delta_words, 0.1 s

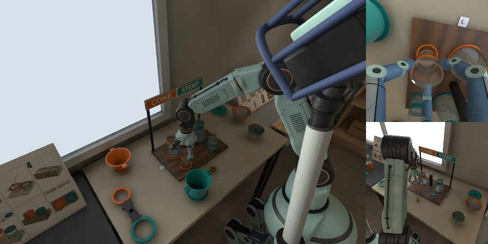R 14 735 656, 0 100 0, -34 0 94, 48, tips 0 -32 146, 28 16 145, -28 16 146. Base. Camera 841, 0 64 77, 100 0 0

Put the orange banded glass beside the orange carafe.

R right 0 tipaway 0 close 15t500509497i489495497m511492496 B500500500
